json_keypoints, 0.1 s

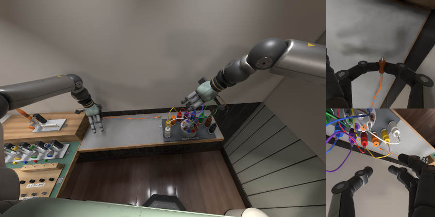R 547 -99 1133, 23 45 -86, -75 64 14, 30, tips 0 -25 145, 23 41 147, 0 23 147, -23 41 147. L 572 471 903, 2 -8 -100, 95 31 -1, 4, tips 0 14 127, 23 -98 133, 0 -8 129, -23 -97 133. Base. Camera 136 7 1511, 69 6 -72, 8 -100 0
{"right": {"points": [519.0, -153.8, 1236.6, 565.6, -115.3, 1130.0, 528.1, -83.2, 1136.9], "thumb": [0.0, -24.7, 144.9], "index": [23.0, 41.3, 146.6], "middle": [0.0, 22.9, 146.6], "ring": [-23.0, 41.4, 146.7]}, "left": {"points": [570.1, 480.4, 1022.8, 583.7, 474.6, 903.0, 560.5, 467.0, 903.3], "thumb": [0.0, 14.0, 127.3], "index": [23.0, -98.0, 133.1], "middle": [0.0, -8.2, 128.9], "ring": [-23.0, -97.5, 133.4]}, "base": [0.0, 0.0, 0.000]}

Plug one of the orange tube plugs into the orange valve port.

{"right": {"points": [515.4, -135.9, 1236.9, 564.4, -99.2, 1130.7, 527.4, -66.4, 1136.7], "thumb": [0.0, -24.6, 144.2], "index": [23.0, 41.2, 146.5], "middle": [0.0, 22.9, 146.1], "ring": [-23.0, 41.8, 147.2]}, "left": {"points": [564.2, 516.4, 1067.0, 579.1, 484.1, 952.0, 560.0, 478.5, 952.8], "thumb": [0.0, -2.5, 117.0], "index": [23.0, -92.0, 138.1], "middle": [0.0, 16.9, 110.0], "ring": [-23.0, -91.5, 138.3]}, "base": [0.1, 0.0, 0.000]}
